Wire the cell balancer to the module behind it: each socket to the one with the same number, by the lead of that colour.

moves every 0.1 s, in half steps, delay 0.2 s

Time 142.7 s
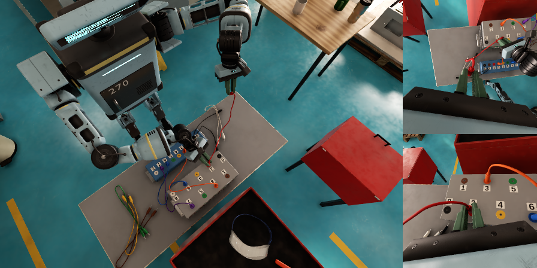C567 R514748315557572460442500418011e411703311 L533686375511595470406500465011e539653466

R500528500 L479432469467492486500
R500528500 L479430469467492486500
R500524500 L479430469469492485500
L481432469469492485500
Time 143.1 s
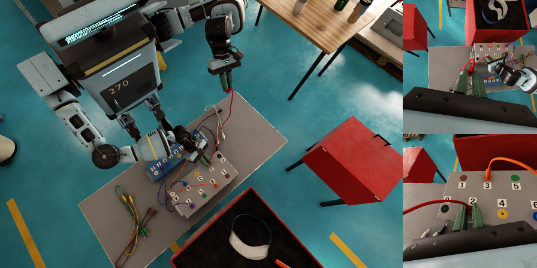C567 R513752315557571459442500418011e411705312 L527670368524582448409500459011e538649467

R500516500 L483434470470494486500
R500510500 L485440474473494486500
L487452481479494488500e494478492
L490466487485496493500
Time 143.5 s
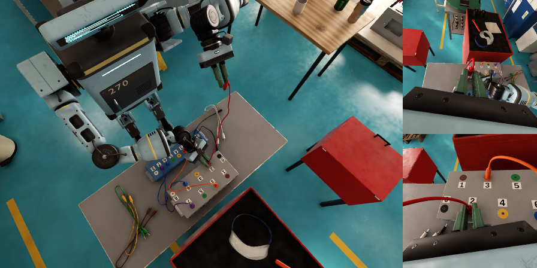C567 R513752315558571459442500419011e410705312 L522656362535565433411500454011e537644464

L495482493493498496500
hold
hold
hold
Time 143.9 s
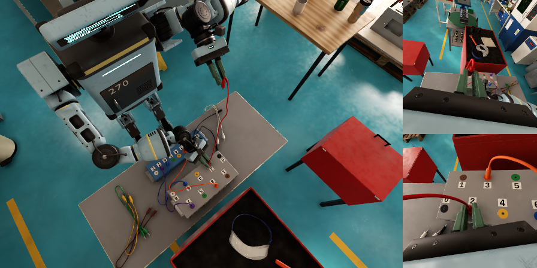C567 R513752315557571459442500418011e410705312 L520648359541555427413500451011e536641462

hold
hold
L503500500
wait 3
R500504500
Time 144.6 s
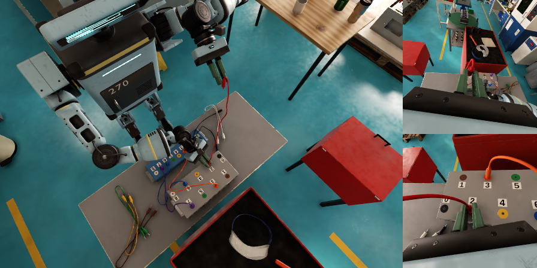C567 R513752315557571459442500418011e410705312 L520648359541554427413500451011e536641462

R500500500500500503510
R500500500502500501508
L500500500
hold
R499498502 L498502499
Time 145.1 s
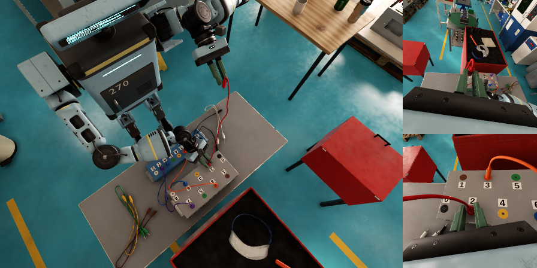C567 R514752315557572460442500418019e410705312 L520648358541554427413500451011e536641462

R492482506 L485506493500496500500
R481464513 L469508485500494500500
R463452516500498503500e483476476 L457508480500492500500
R448452516502496504500e470474467 L453510479500490500500
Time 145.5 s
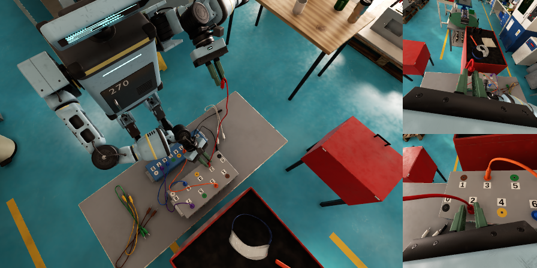C567 R513750316557572460442500418019e410705311 L519648358542554427414500450011e536640461

R426470514505490507500e449482458 L450512479500490500500
R407494512508484512500 L450516479500490500500
R397504508507482514500 L447526477500490500500
R396504507507482514500 L445536475500490500500
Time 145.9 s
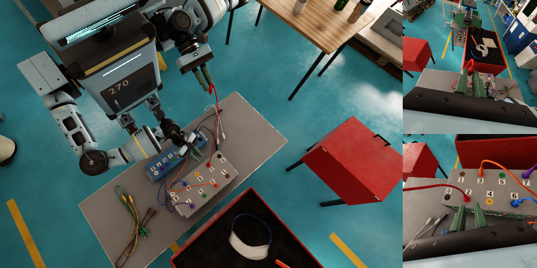C567 R499741320556575465447500415019e403700304 L508651353548554431418500443011e533634450

R394506509509482515500 L451562478500490500500e478484430
R396504510507480514500 L461586481500494500500
R396504510506480515500 L475606487
R397506508506482515500e414478478 L485618490502498501500
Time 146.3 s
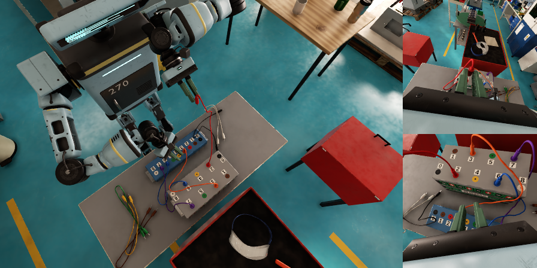C567 R477741322553581476459500409019e385699296 L497661348553553434422500437011e528629435

R407504506504484514500 L488622493
R418502505505486512500 L488622493500500500500
R437502505505488509500 L488624493
R459502503502492507500 L489622494e494564441
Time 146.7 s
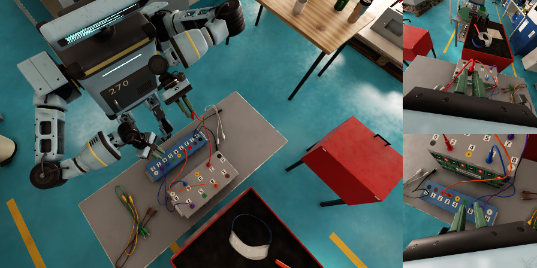C567 R456742324548587485472499404019e366695291 L493687346554554435423500436011e528637422

R480502502 L489622494
R492502501 L490620497
L492616501
L491614505
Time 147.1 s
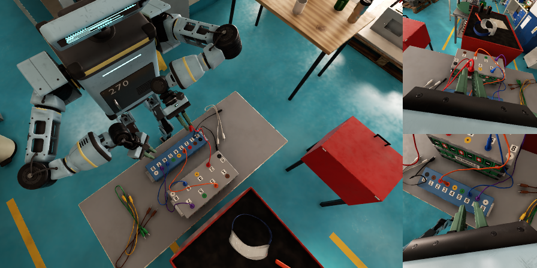C567 R448742324545589489476500403019e358693290 L491714345554554435423500436011e528651408

L491610508
L491606508
L494596508
L495588506e475542474
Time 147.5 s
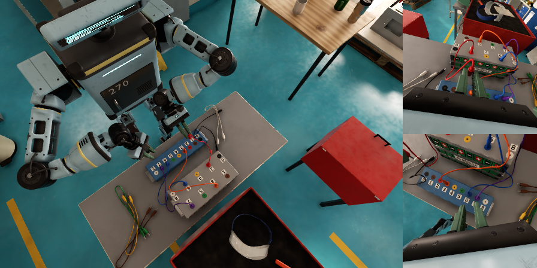C567 R447742324545589489476500403019e357693290 L489736346554554435423500436011e525669400

L497576503e464514462
L499564502e461504460
L500556500e466506466
L500542500e472508477
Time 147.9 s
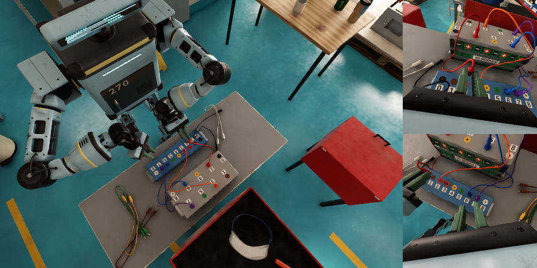C567 R448742324545589489476500403019e357693291 L488757347553554435423500436011e519679394

L499524502e485506487
L499512502e494502495
hold
hold
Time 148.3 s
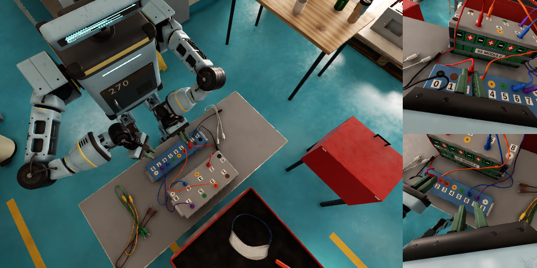C567 R448742324545589489476500403019e357693291 L488764347553554435423500436011e513680388

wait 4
L498498499
hold
hold
hold
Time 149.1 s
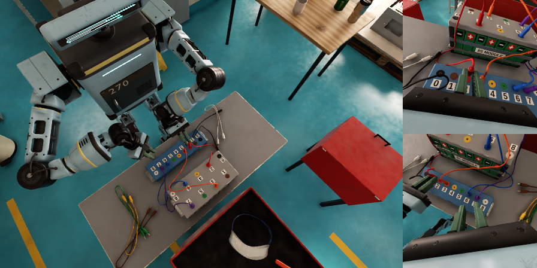C567 R448742324545589489476500403019e357693291 L488764347553554435423500436011e513680388

L500500500505500504500
L500502500508500506500
L500500500509500505500
L500502500509500505500
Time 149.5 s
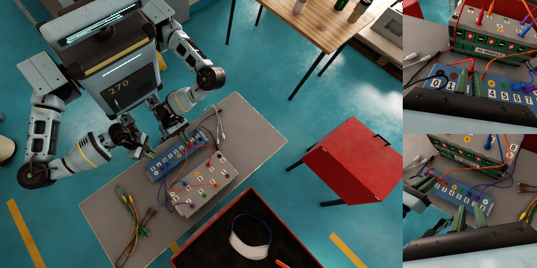C567 R448742324545589489476500403019e357693291 L488764347553556436423500436011e513680388

L500500500506500505500
hold
L500500500502500501500
hold
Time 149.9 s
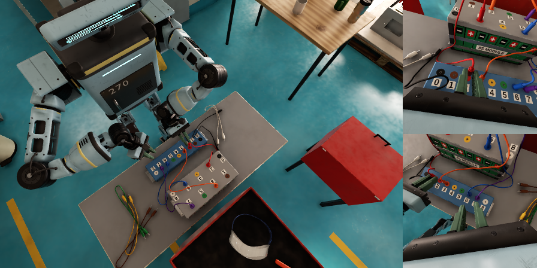C567 R448742324545589489476500403019e357693291 L488764347551561439423500436011e515677389

hold
R494506492501502506500 L502512501
R487512484504506511504 L502522501
R480518473506512518500 L500522503
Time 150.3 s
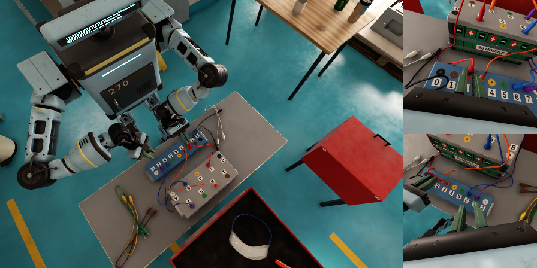C567 R447742324544589489476500403019e357693291 L488765347550562440423500436011e515677389

R474522463507518524506 L500518500
R467528455510522529500 L500520500500500503500
R460534448513526534504 L500524500
R456538443518528538500 L499526502
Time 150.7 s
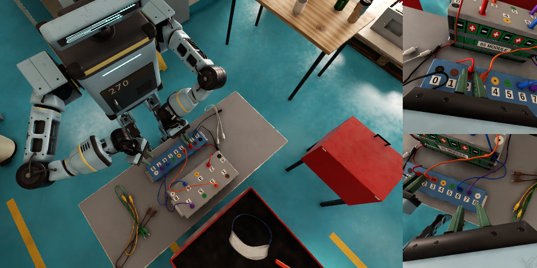C567 R442746318529595489466500406028e357692290 L488769347550562440423500436011e514680389

R456538443519528539505e510494498 L499528502
R456536443521530538500 L499522502
R457534442522530536505
R457536442526530534500 L500512503
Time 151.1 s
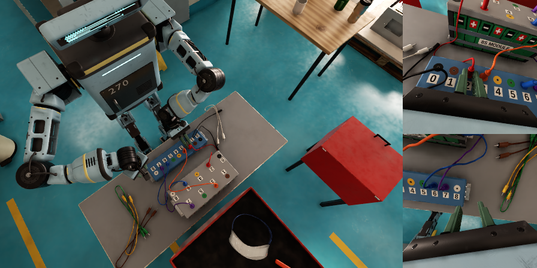C567 R433755306500600500447500415037e358691290 L488772347551560438423499436012e513684389

R459534443527530533504 L500508503
R461532444529530531500 L500506503
R461530447530528530504
R464528449530528527500
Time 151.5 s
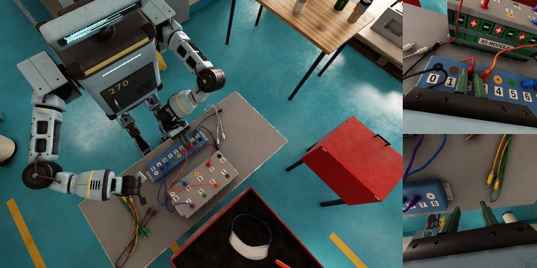C567 R423763293477595523429500430046e361694291 L488773347550561439423499436011e514684389

R467526452528526523500
R473526460524522518500
R480524468518516512500
R488528480511510509500
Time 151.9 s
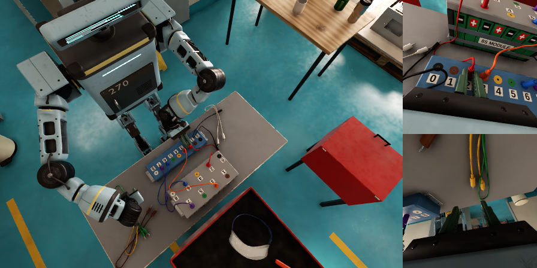C567 R416768284468582547417500444050e370699292 L488773347550561439423499436011e514684389

R495532493502504504503
R498524499499500502500
R500510497
hold
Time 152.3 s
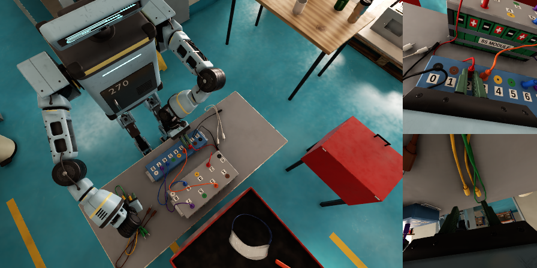C567 R413775280467575557413500451053e379703296 L488773347550561439423499436011e514684389

hold
hold
R500500500
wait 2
R510512488500502500465
R519522477501502498500
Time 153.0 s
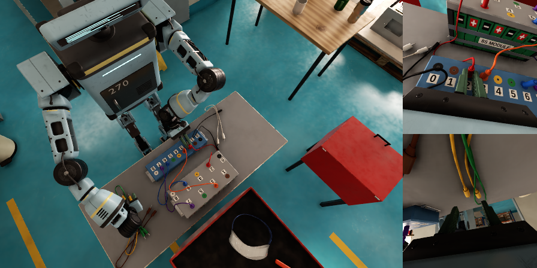C567 R413776280467575557413500450053e379704296 L488773347550561439423499436011e514684389

R520524482
R512520489
R504512495497500500500e574510543
Re539504525
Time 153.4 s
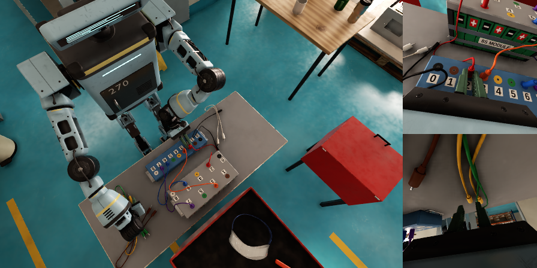C567 R416779276468575558413501451020e392706301 L488773347550561439423499436011e514684389

hold
hold
hold
R499504502500500500503e462498477
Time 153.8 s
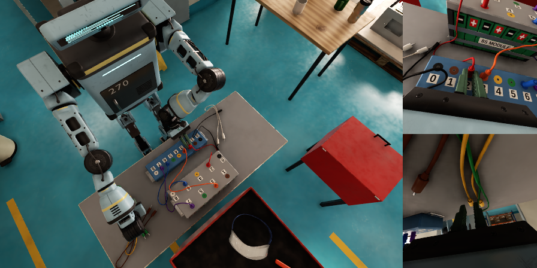C567 R416781276468576557413500452018e402707307 L488773347550561439423499436011e514684389

R495504509e420496455 L499504502
R489498514e413494454 L499502502
R491494514e439494470 L499500502
R494496513
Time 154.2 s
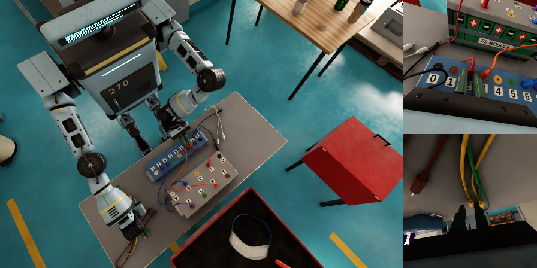C567 R416781277468576557413500451021e394707302 L488773347550562439423499436011e514683389

R495504512
R492514509 L499498502
R495520506
R499522502502500501479 L499498502500500500510
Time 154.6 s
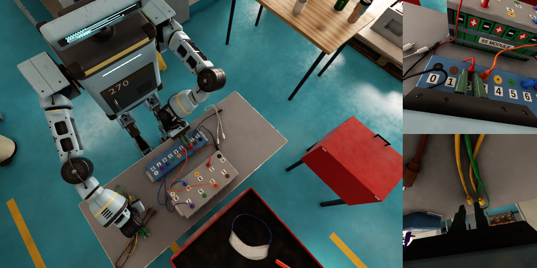C567 R414781279468576557413500451021e384706298 L488773347550562439423500436011e514683389

R502516501 L499498502500500500508
R500508503500500500500
hold
L500502500
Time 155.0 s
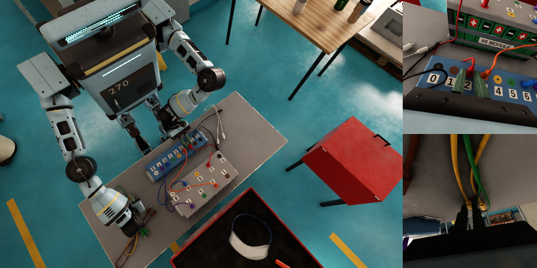C567 R414784280468575558413500451012e387708300 L488772347550562440423500436019e514683389

R499492502 L497492503
R499472502 L494478508
R500440500 L487466510
R499418502 L484464510500502500503
